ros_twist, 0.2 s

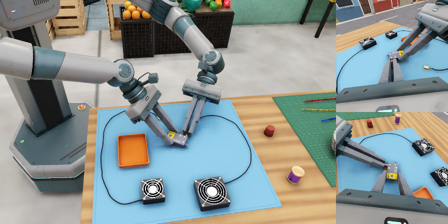R 811 39 18, 63 22 -74, 33 -94 0, 39. L 835 96 23, 28 -82 -50, -95 -32 0, 9. Camera 1165 -407 667, -46 55 -69, 74 67 4

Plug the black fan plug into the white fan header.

right_twist: {linear: {x: -0.002, y: 0.008, z: 0.000}, angular: {x: 0.01, y: -0.01, z: 0.05}}
right_gripper: {position: 0.000}
left_twist: {linear: {x: 0.002, y: -0.016, z: 0.000}, angular: {x: 0.00, y: 0.00, z: 0.00}}
left_gripper: {position: 0.000}
